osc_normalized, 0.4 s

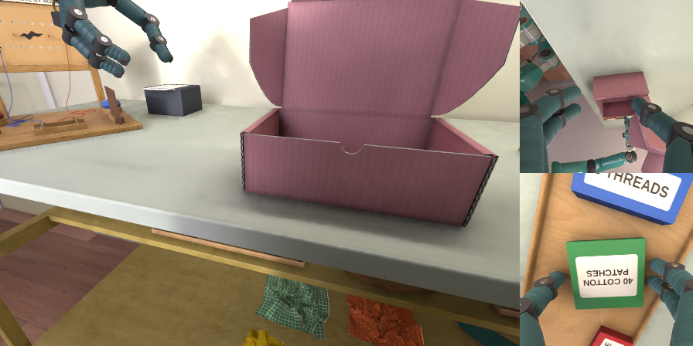R 580 -380 803, 9 3 -100, 32 -95 0, 100, tips 0 -59 146, 12 58 147, -12 58 146. L 482 283 937, -1 -64 -77, 98 -14 11, 59, tips 0 39 146, 12 -38 147, -12 -38 147. Base. Head 17 25. Camera 182 27 936, 86 26 -43, 29 -96 0

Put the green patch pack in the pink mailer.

[0.001, 0.003, 0.020, 0.000, 0.000, 0.000, -0.43, 0.000, 0.033, 0.000, 0.000, -0.036, 0.000, 0.000, -0.035, -0.003, 0.000, 0.000, 0.000, 0.000, 0.000, 0.000, 0.05, 0.000, 0.000, 0.000, 0.000, 0.000, 0.000, 0.000, 0.000, 0.000, 0.000, 0.000, 0.000, 0.000, 0.000]
